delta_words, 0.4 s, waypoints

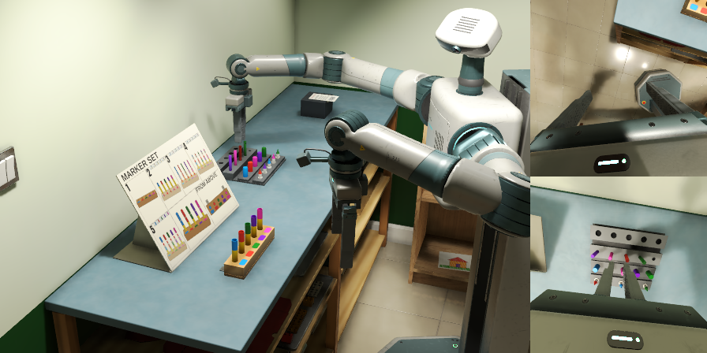R -91 911 2242, 1 100 -1, 36 0 93, 22. L 159 754 1255, 0 100 0, -4 0 100, 128. Base. Camera 1836, 0 43 90, 100 0 0

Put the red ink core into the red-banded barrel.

R down 19 away 25 tipaway 0 L right 0 B500500500
